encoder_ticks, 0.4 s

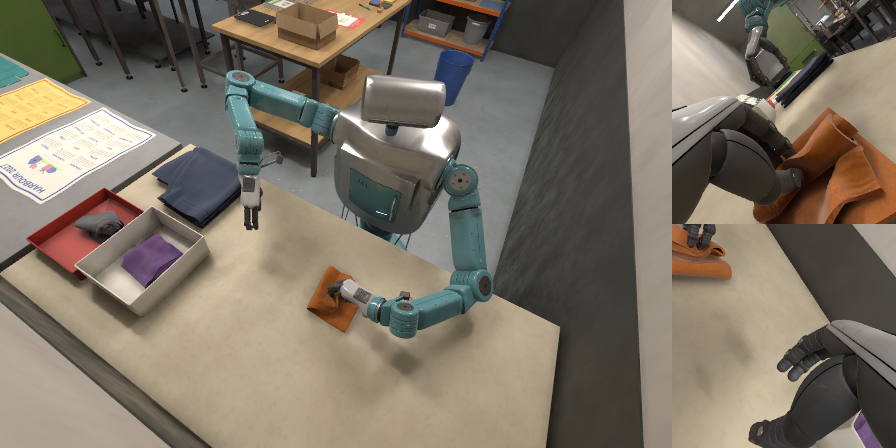R joints 139 69 -116 127 85 -52 28, 504 -230 918, 3 2 -100, 84 54 3, 60, tips 15 9 124, 21 84 126, 4 84 125. L joints 59 37 -36 92 109 -71 -59, 537 106 838, 0 -48 -87, -1 87 -48, 6, tips 17 -39 123, 22 -60 126, 4 -60 125. Torso joints 157. Base. Camera 907 268 1684, -54 -29 -79, -55 83 7
3630,2835,733,3489,3017,1453,2368,60,15,9,124,21,84,126,4,84,125,2723,2474,1636,3094,3285,1243,1380,6,17,-39,123,22,-60,126,4,-60,125,157,0,0,2048

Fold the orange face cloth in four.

3630,2835,733,3489,3018,1452,2369,60,16,9,124,21,84,126,4,84,125,2725,2468,1635,3096,3281,1246,1387,21,15,-30,125,21,-62,126,4,-63,126,157,0,0,2048
